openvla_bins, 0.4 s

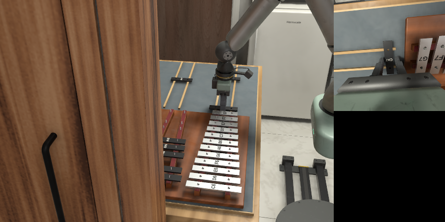R 216 -22 1561, 3 85 53, -20 53 -83, 32. Base. Camera 1714, -3 -85 -53

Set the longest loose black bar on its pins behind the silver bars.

128 132 131 128 128 128 73 128 128 128
